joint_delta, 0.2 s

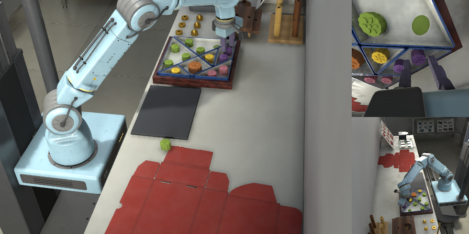R joints -22 37 27 73 -42 87 -126, 526 353 51, 0 0 -100, 50 86 0, 35. Torso joints 290. Camera 694 -1077 942, -19 75 -64, 98 20 -6

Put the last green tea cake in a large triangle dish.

R508475499487496544476503
